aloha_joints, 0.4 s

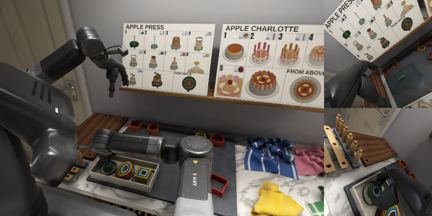R joints 87 -2 -92 92 50 -72 71, 432 185 909, -1 3 -100, 87 50 0, 36, tips 15 22 124, 24 72 126, 6 73 125, -10 43 56, -22 42 51. L joints 112 32 -71 84 74 -97 49, 554 152 1206, 0 0 -100, -100 0 0, 96, tips 15 12 123, 23 -106 124, 6 -106 125, -10 -40 66, -21 -39 60. Torso joints 270. Base. Camera -76 -231 1505, 83 27 -48, 30 -95 -2
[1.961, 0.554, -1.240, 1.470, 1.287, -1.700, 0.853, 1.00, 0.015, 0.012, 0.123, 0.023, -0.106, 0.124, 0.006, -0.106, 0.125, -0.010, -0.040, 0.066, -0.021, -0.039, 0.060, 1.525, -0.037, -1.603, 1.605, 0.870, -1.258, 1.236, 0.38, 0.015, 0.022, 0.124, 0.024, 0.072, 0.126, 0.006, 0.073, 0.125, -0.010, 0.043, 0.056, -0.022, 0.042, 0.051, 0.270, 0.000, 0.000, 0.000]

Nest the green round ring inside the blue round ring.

[1.962, 0.554, -1.240, 1.468, 1.287, -1.701, 0.852, 1.00, 0.015, 0.012, 0.123, 0.023, -0.106, 0.124, 0.006, -0.106, 0.125, -0.010, -0.041, 0.066, -0.021, -0.039, 0.059, 1.522, -0.036, -1.605, 1.604, 0.866, -1.256, 1.236, 0.40, 0.015, 0.020, 0.124, 0.024, 0.074, 0.126, 0.007, 0.075, 0.125, -0.010, 0.043, 0.056, -0.022, 0.042, 0.051, 0.269, 0.000, 0.000, 0.000]
